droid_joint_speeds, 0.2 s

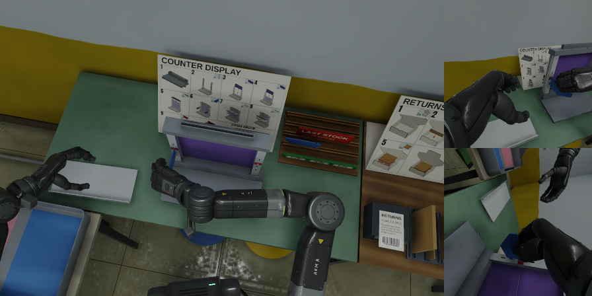R joints 122 18 -85 108 60 -58 7, 543 104 165, 66 -1 -75, 11 99 9, 0, tips 15 41 123, 19 53 124, 3 54 126, -12 63 122, -27 65 110. L joints 128 83 -86 102 123 -56 18, 527 319 235, 9 -66 -75, -96 14 -24, 60, tips 15 -9 124, 21 -84 125, 4 -85 125, -12 -85 122, -28 -87 109. Torso joints 110. Base. Camera 224 -32 1163, 37 -2 -93, -2 -100 2

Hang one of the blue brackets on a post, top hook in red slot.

[-0.02, 0.01, 0.00, -0.07, 0.03, 0.04, -0.08, 1.00, 0.000, 0.000, 0.000, 0.000, 0.000, 0.000, 0.000, 0.000, 0.000, 0.000, 0.000, 0.000, 0.000, 0.000, 0.000, 0.00, 0.00, 0.00, 0.00, 0.00, 0.00, 0.00, 0.37, 0.000, 0.000, 0.000, 0.000, 0.000, 0.000, 0.000, 0.000, 0.000, 0.000, 0.000, 0.000, 0.000, 0.000, 0.000, 0.000, 0.000, 0.000, 0.00]
